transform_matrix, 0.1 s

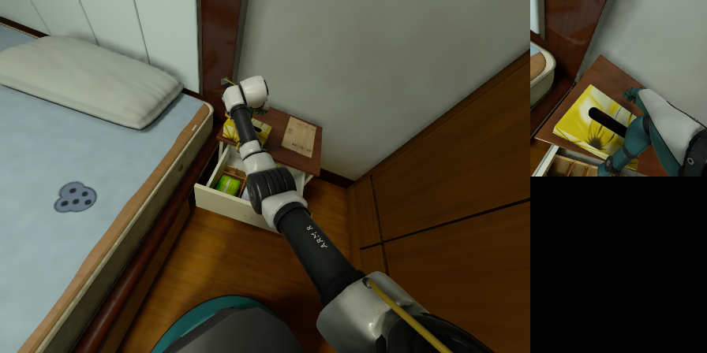R 790 -413 277, 0 0 -100, 66 -75 0, 96, tips 15 -26 115, 21 120 115, 4 120 117, -13 121 113, -28 116 93. Base. Head -33 31. Camera 301 -52 765, 37 -47 -80, -48 -84 27
matrix: 0.753 0.658 0.001 0.790 0.657 -0.753 0.002 -0.413 0.002 0.000 -1.000 0.277; gripper: 0.096; thumb: 0.015 -0.026 0.115; index: 0.021 0.120 0.115; middle: 0.004 0.120 0.117; ring: -0.013 0.121 0.113; little: -0.028 0.116 0.093
base: 0.000 0.000 0.000
head: -0.583 0.546

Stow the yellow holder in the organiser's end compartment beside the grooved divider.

matrix: 0.753 0.658 0.002 0.790 0.658 -0.753 0.002 -0.413 0.003 0.000 -1.000 0.272; little: -0.029 0.118 0.092
